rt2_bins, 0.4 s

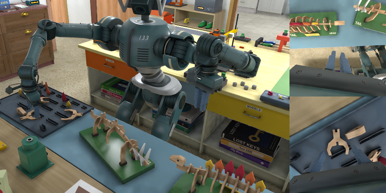R 526 -286 43, -3 -12 -99, -24 -96 12, 80. L 370 477 280, 1 0 -100, -29 -96 0, 15. Base. Camera 1121 774 745, -72 -50 -49, -58 81 3

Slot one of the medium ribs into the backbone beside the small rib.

0 127 127 117 128 128 128 69 128 128 128 128 128 128 221 128 128 128
